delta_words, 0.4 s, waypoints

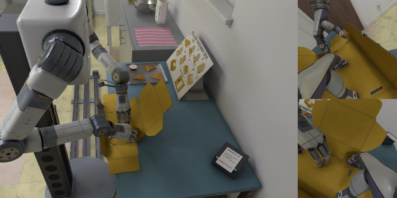R -60 912 742, -8 95 30, 96 0 27, 87, tips 15 -4 124, 21 96 126, 4 98 125, -13 99 122, -27 99 105. L -80 945 887, 1 100 -1, -17 1 99, 84, tips 16 4 124, 21 -93 126, 3 -98 125, -13 -97 121, -27 -96 107. Base. Camera 1761, 5 67 74, 100 -8 0

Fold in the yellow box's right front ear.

R right 5 up 3 near 82 cw 1 open 1t500500500i501502500m500500500r500500500l500500500 L left 2 down 10 away 2 tipaway 0 close 15t499495501i500499500m501503500r500500500l499498499 B500500500
